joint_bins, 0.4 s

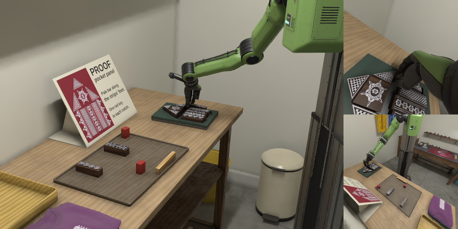R joints 6 36 58 -77 114, 337 -579 48, 6 -4 -100, -51 -86 1, 22, tips 14 29 124, 23 66 125, 7 66 125, -10 43 55. Torso joints 867. Base. Camera 739 1455 854, -14 -91 -39, -99 14 3

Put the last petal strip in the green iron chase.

137 126 112 134 116 18 128 128 128 128 128 128 128 128 128 128 128 128 128 128 128 128
